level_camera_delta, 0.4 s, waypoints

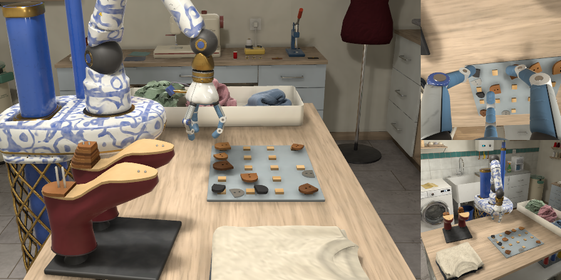R -36 475 1306, -6 100 -2, 62 5 78, 62, tips 0 -39 146, 34 20 147, -34 19 146. Base. Camera 637, -1 36 93, 100 2 0

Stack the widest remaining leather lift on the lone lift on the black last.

R555583578504443502501t500500500i500500501m500500500
